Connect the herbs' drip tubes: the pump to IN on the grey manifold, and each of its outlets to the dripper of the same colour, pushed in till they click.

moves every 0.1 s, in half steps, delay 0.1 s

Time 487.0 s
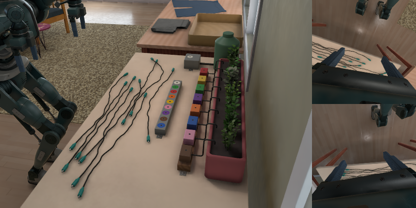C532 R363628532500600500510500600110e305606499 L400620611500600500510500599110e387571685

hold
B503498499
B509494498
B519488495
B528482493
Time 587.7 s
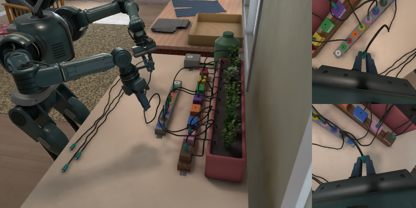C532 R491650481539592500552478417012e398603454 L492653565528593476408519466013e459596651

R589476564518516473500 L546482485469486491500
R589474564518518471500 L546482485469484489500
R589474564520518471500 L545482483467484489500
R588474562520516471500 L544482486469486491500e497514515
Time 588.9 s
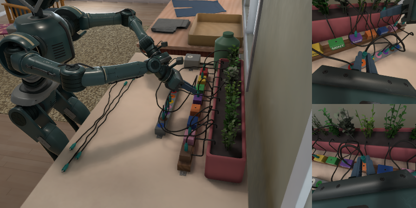C532 R538657516581558510513498401013e425617479 L516663557555558440425502434013e458617659

R512546507503504495500 L506546499493498497500
R505528503501502498500 L502528500
R500514502 L500514498
hold
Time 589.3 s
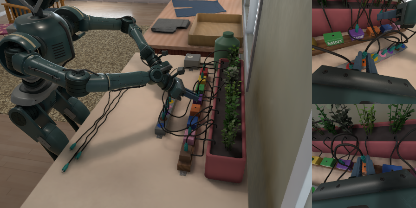C532 R541666518583554509511500401012e427624483 L517672556557555438426500432013e457626658

hold
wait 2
R499510502 L498508499e500498500
R497520507500500498500 L493516497
R496528509 L493524496
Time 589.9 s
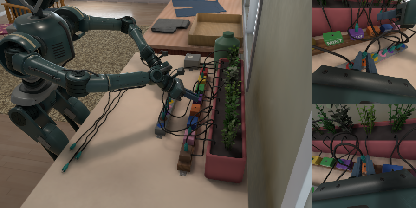C532 R541667518583554509511500401012e427625483 L517673556556555438426500433013e458627658

R498526509501498498500 L492526494
R499522504 L495522497500500498500
R498520500 L498518500
R500516500e505498505 L500516500500500500500
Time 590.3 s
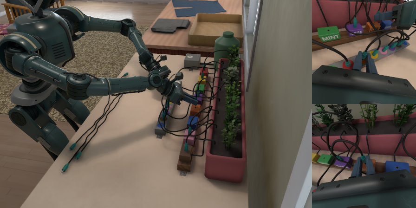C532 R540673519584553510512500401012e426628484 L516678555557554438426500433013e457631657

R502514500499500502500e504496507 L500516500502500501500
R501516496499502504500 L500518498503500503500
R501522494499502504500 L497522497503500505500
R498524499499500504500 L499524504
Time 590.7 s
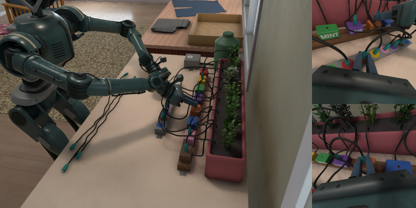C532 R540675519584554510511500401012e427628485 L516680555557554438426500433013e457632656

R495524503 L500526510
R497524503499500506500 L499526506
R498524499 L500526502
hold
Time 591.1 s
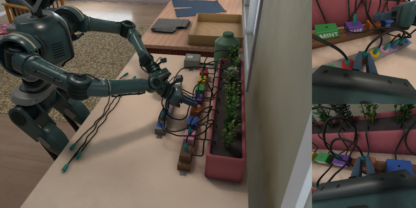C532 R540675520584553510511500401012e427629486 L516680555556554437426500433013e457633657

hold
R498532499 L499534502508498506500
R495542497498502509500 L497542505
R495544497498502511500 L497546505508500508500
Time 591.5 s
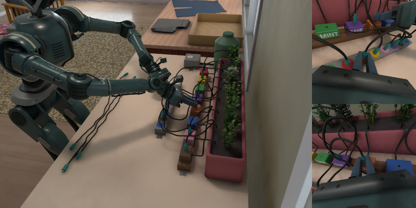C532 R540676519584553510512500401012e427629486 L516680555557555438426501433013e457633656

R495544497 L497546505
R496546499498500511500
R498544500 L499546504
R498542500 L501544504
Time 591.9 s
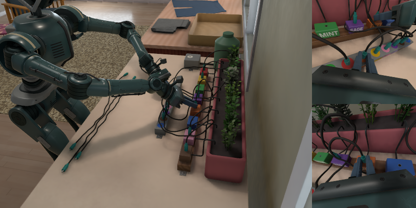C532 R540677520584554509511500401013e427630487 L516681555557554438426501433013e457633656

R498538500 L501540504506500509500
R498524499499500506500 L500526502503498505500e501498498
R500508498500500500500 L500510500502498501500
R500502498 L500504500502500501500
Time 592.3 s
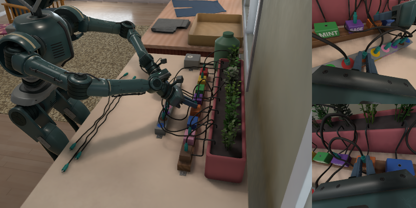C532 R540677520584554509511500401012e427630486 L516681555557554438426500433013e457633656

R500498498500500500500 L500498500500500500500
R500496498
hold
hold
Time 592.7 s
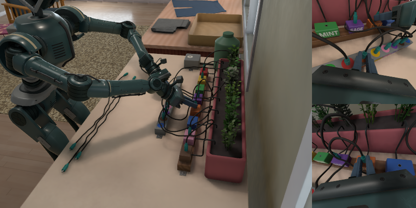C532 R540676519584554510512500401012e427630485 L516681555557554438426500433012e456633657

hold
R500496498500502498510 L500498500500500500510
hold
hold
hold
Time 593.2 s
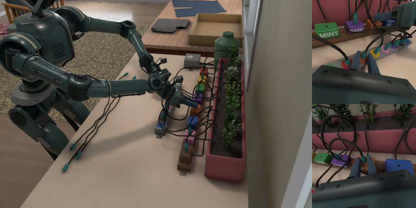C532 R540676519584553509511500401022e427630485 L516681555557554438426500433022e457633657

R499500502 L499500502
R488492501 L492490508
R475480498500498500500 L484478518
R460466495499498502500 L472464531504502501500
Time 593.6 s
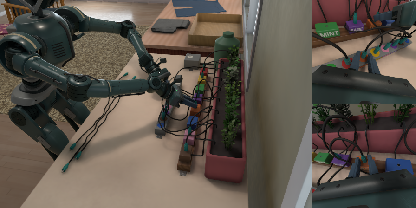C532 R539675519584553509511500401022e426630484 L515680556557554438426500433022e456632658

R447456494496496507500e474462449 L464454539509504502500
R437450494489490513500e474442449 L457446547517508504500
R433448493484486518500 L452442550524512507500e490416543
R431446493481484523500 L451440552528514508500e488412538
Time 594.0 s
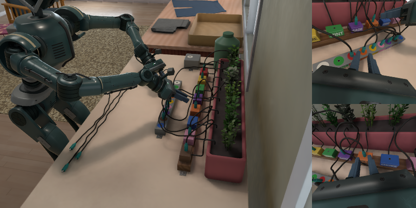C532 R528666518581557510515496401022e421622473 L508670564554559440424504435022e454623667

R430448491480482527500 L451444552533516509506
R429460486478480528500 L454458550535516510500
R425476476477480526506 L459476546533516511500
R423492467479482525500 L465494543533516511500
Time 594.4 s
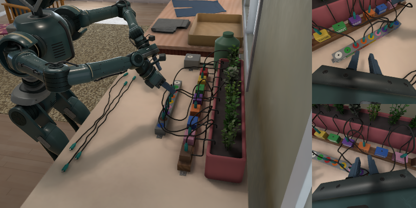C532 R513655516569572510529485406022e415609466 L497659575544575450417513446028e451607674

R421508459480482527500 L468506540535516510500
R422518454478482528500 L470512538535516508500
R421520452478480528500 L470514538533516509500
R419518451477480526500 L470512540533516509500
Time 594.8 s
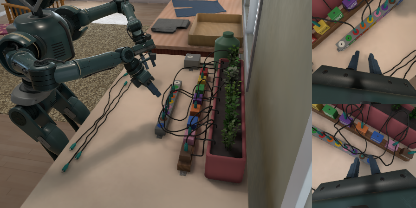C532 R497655508553584505545477414028e407604460 L490659584533588467410519460028e450602674

R419518451479482525500 L470512540533516509500
R419520451479482525500 L470510540533516509500
R419520451478482528500 L470512540533516511500e503480487
R418518449478482528500 L471510542535516510500
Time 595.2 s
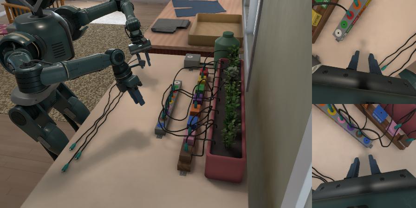C532 R479659497537593497561473425028e398603454 L483661593525596486405521477028e450599673

R420516449479482525500e463492484 L471510542535516508500
R420516449479482525500 L470508540533516509500
R421514451477482526500 L471510542533516509500
R421514451477482526500 L473508541533516509500
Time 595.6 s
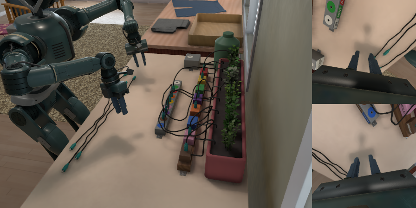C532 R461662486520597485575475439028e390602450 L477664602517598508402518494028e451595670

R421514451479482525500 L473508541533516509500
R421514451479482525500 L472512539533516509500
R423514450479482525500 L474520537533516509500
R425520450477482526500 L476536536533514509500
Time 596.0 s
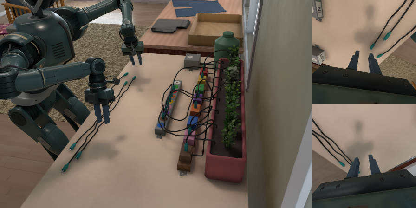C532 R444665475505596471587482454028e381603447 L471666611514594530401511510028e453594666

R430528453477482526500 L479546534532514507500e520510461
R435538458479484525500 L484542526526512506500
R442546462481484523500 L490532517517508504500
R454542470484486518500 L494518508509504502500
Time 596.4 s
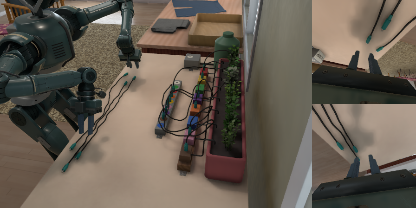C532 R428671465493589456595492469028e374606445 L466674618513586550402502522028e456596659

R468530479489492513500 L499506502
R483516490494496508500
L500500500
hold
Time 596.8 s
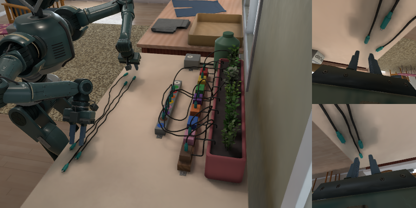C532 R421678460487584447597500477028e372609444 L465676619513584553403500523028e457597658

hold
hold
R500518500500502500492 L500514498500502500500
R498536500e513500501 L498532499500504502500
R498548500501502498500 L498544499500506502500
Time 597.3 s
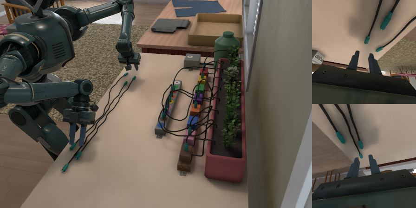C532 R421679460487584447597500476028e373609444 L465677619513584553403501524028e457598657

R500550500501502498500 L499550496500506500500
R504540499500502500500 L498546499500504500500
R508524498 L500536500
R510514498 L500528500
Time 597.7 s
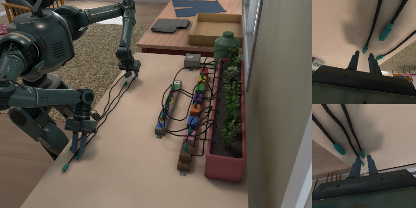C532 R421689460486584447597500475020e376611445 L465687618515584553404500527028e459603654

R508512498 L500520500
R504514499 L500510500
R502514500
hold
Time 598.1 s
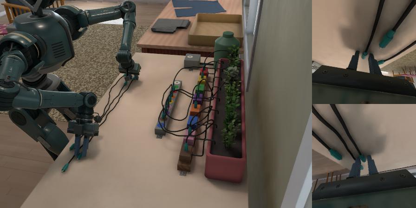C532 R422692459486584447597500475020e378612445 L465691618515584553404500528028e460605653

hold
hold
R500502500 L500502500
R500500500501500498479 L500500500500502500472
hold
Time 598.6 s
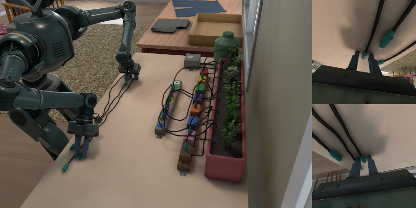C532 R422693459486584447597500475021e379612445 L465691618515584553404500528028e460605653

hold
R502500500500500500500
R502498500 L500498500
R503486505502500500500 L499488496498498500500
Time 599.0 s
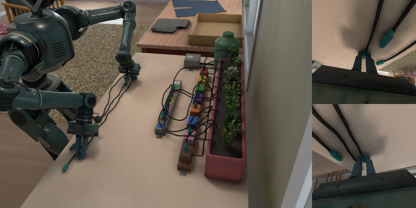C532 R422693460487584448597500475013e378612445 L465691618516584552404500528013e460605653

R505472511503502497500 L497474488494496499500
R512456518506504492500 L499458476489496498500
R524444525512508489500 L503446460485494497500
R544438529517510486500 L509440440479490497500
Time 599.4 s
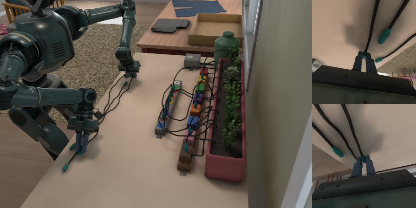C532 R424687462488586450596498473013e377611445 L465686616515586549404502526013e459603655

R558438530521512483500 L516442427472488496500
R569438531524512480500 L520442417470486495500
R573438532524514480500e518476506 L521442415470486495500
R575438532524514478500e521474510 L523442413468486495500e498476484
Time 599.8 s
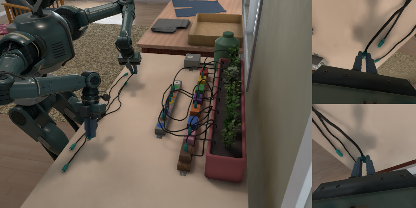C532 R436673468496593464593490464013e378607445 L467673601514593533402509517013e459597654

R575440532524514478500e521476510 L523444413468486493500
R577450530526514478500 L525452412468486493500
R582458526526514478500 L527464412468484493500
R585468523526514478500 L531476413468484495500
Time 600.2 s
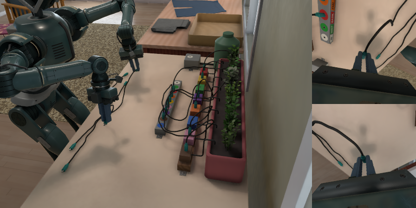C532 R452661475508598482586484452013e383602448 L472661582516598512401516503013e459593649

R585476521524514478500 L531482413468486493500
R587478521524514478500 L533484410466486494500
R587478521524514478500 L533486412468486493500
R587478521526514478500 L534486414468486493500
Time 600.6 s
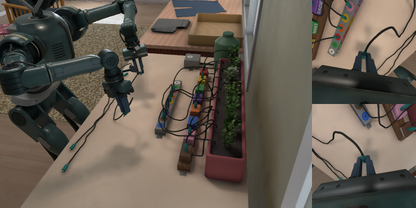C532 R471654480523597498577481439013e390601450 L479656562520598490403519488013e460595643

R589476521526514478500 L533484412468486493500e505508468
R586476519524514478500 L533482412468486493500e504508464
R586474519523514476500 L533482412468486493500e504512462
R586474519525514476500 L533484412466486494500
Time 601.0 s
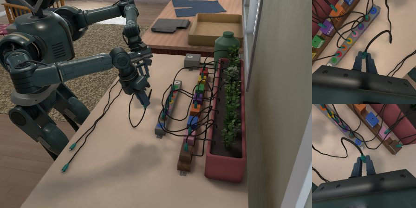C532 R490649484538591513567482428013e398602454 L486653543526592470406518473013e462597634

R586474519526514478500 L534482414466486494500
R586474519524514478500 L534482414468486493500
R586476519524514478500 L534482414468486493500
R582484518524514478500 L530492417468486493500
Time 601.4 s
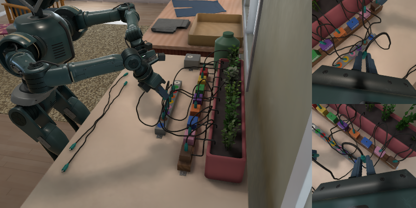C532 R509644488555580524556486418013e406605459 L493649524534581452410513459012e462601625

R575500515522512479500 L530506425470486493500
R565526514520510481500e530532524 L524530437474488494500
R556552512519510483500e525538521 L521556448478490495500
R548570512515510486500e521550522 L518572455478490495500e496534481
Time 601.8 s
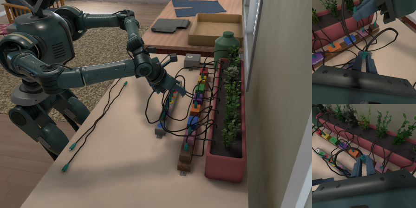C532 R525644492568566531547493412013e414611465 L499650508542567439415506448012e461608615

R540576511513508487500 L515578460481490496500
R531568509512506489500 L509570469487494497500e487572472
R522560505508506492500 L505564478489496498500e487574480
R513542503 L504546491493496497500
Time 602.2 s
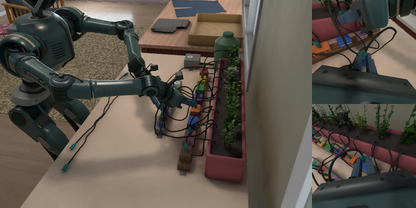C532 R534659494576556533541499409013e418622470 L502665499548557433418501442012e459620608

R504526501 L501528496
R500512500 L500514500
R500504500
hold
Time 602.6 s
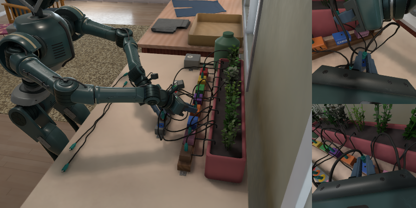C532 R536666494577554533539500408013e419626472 L503672497550554433420500441012e457627606

hold
R499506502 L498504500
R497516505 L496510499
R495524505500500502500 L493518496
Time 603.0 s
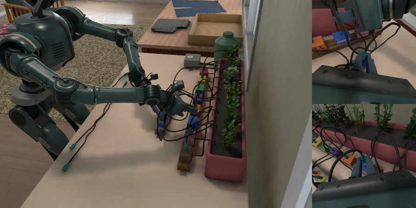C532 R536667495577554533539499408013e419626472 L503673497550555433420500441012e457627606

R495528505 L491520496
R497526503 L493518497
R499520502 L498516499
R500514502 L498516499
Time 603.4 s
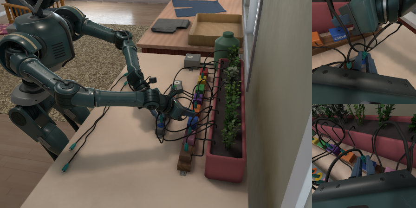C532 R535672496577555533539500408013e419629473 L501677497550555433420500441012e456630605

R500514500 L500514500
R500512500500500502500 L500512502500500502500
R500512500 L500512500502500501500
R501516498499498504500 L498518499505500503500
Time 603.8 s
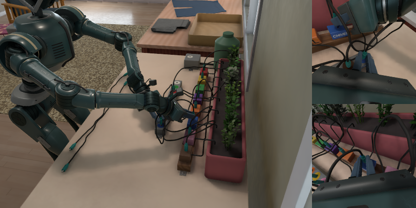C532 R535675496577555533539500408013e419631474 L501679497549555433419500441012e456631605

R501522496 L497522497
R498526499497500505500 L499526504
R493530504 L500528508503500505500
R496526501 L499526506
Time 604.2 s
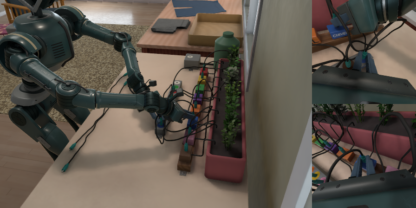C532 R535676496577555533540500408013e419631475 L501680497550555433419500441012e455632604

R498524499 L499526502
R500524498
hold
R500524498499500506500
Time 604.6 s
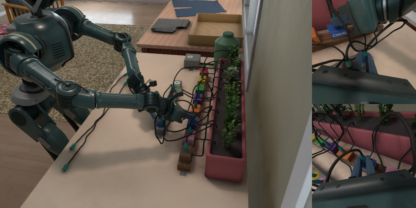C532 R535676496577555533540500408013e419631475 L501680497550555433419500441012e455632604

hold
R498526499
R498534499498500509500 L497534503508500506500
R497542497 L495542505
R495548497 L495548505508500506500
R495548497496500511500 L497548505508500508500
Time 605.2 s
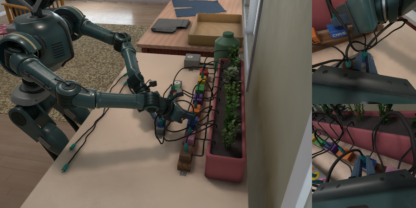C532 R535676496576556533539500408013e420632475 L501681497550555433419500441013e455633604

R496546499 L499546504
R498544500 L501546504
R498542500498498511500 L501544504
R498538500500498508500 L500538502508500506500
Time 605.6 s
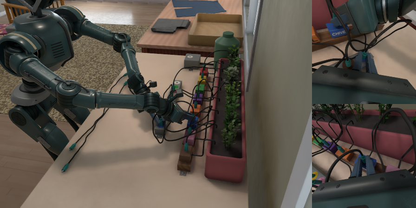C532 R535677496577556532539499408012e420632476 L501681497549555433419500441012e455633603

R498524500501498506500 L500524502505500503500
R500510500502498501500 L500510500500498502500e502496501
R500502500 L500502500500498500500
R500498500502500500500 L500498500500500500500
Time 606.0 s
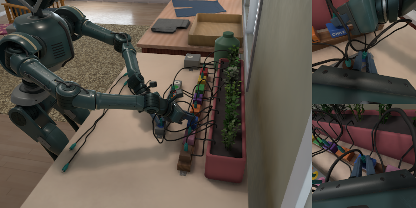C532 R535677496577555533540500408012e419632475 L501681497549555433419500441012e455632604

R500496500
L500496500
R500496500500500500500
hold
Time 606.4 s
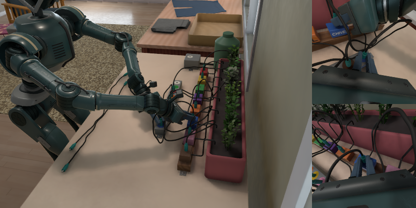C532 R535677496577555533540501408012e419632474 L501681497549555433419500441012e456632604

R500496500500500500510 L500496500498500499510
hold
hold
hold
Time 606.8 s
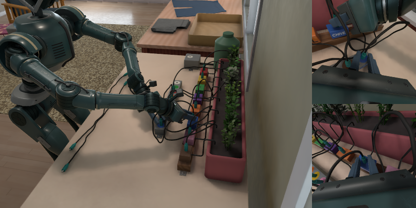C532 R535676496576555533540500408022e419631474 L501680497549554432419500441022e456632605

R498502499 L500502502
R489492496 L494494510
R477480491 L486482520
R463466484497498503500 L477466532504502501500
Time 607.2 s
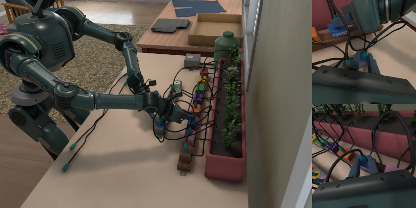C532 R533675495577555533540501408022e418631473 L500679498549554432419500441022e456632606

R450456479493496506500 L469454542509504502500
R439446475488494511500 L462446550517506504500
R434442472481490517500 L459440555524510505500
R432440471478486521500 L456438559530514505500
